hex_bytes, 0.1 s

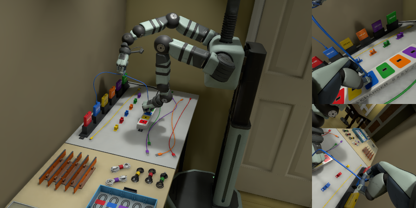R -115 699 1646, 1 100 0, -25 0 -97, 0, tips 15 34 91, 16 44 91, 5 38 53, -8 36 47. L 42 900 1622, 5 92 38, 98 2 -19, 0, tips 13 -33 104, 14 -46 105, 6 -38 53, -9 -36 47. Base. Camera 945, 4 46 89, 100 -10 0

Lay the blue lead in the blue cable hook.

800800800800800800FFF80080080080080080080080080080080080080C80C7F5800800800FFF7F48538337F47B3838800800800800800800800800800
